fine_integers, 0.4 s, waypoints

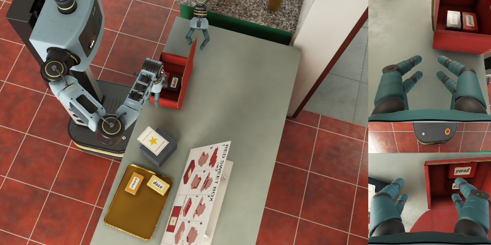R 375 -83 119, 0 1 -100, 7 100 1, 96, tips 19 -56 131, 19 56 131, -19 56 131, -19 -56 131. L 487 217 54, 8 -73 -68, -99 -11 0, 30, tips 18 23 131, 19 -23 131, -19 -23 131, -19 23 131. Base. Camera 657 -760 1685, -8 34 -94, 97 23 0
37502,-8346,11857,1080,31391,155,9582,1867,-5612,13095,1857,5590,13111,-1857,5568,13124,-1857,-5615,13125,48717,21693,5437,18410,-16522,7980,2978,1817,2329,13076,1857,-2269,13075,-1857,-2265,13080,-1857,2273,13096,0,0,0

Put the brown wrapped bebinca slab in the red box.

37637,-26315,11738,2034,31329,-21,9606,1867,-5627,13093,1857,5610,13109,-1857,5589,13122,-1857,-5639,13121,48705,21682,5445,18426,-16539,7967,3025,1821,2349,13081,1857,-2281,13065,-1857,-2259,13073,-1857,2347,13090,4,18,-1
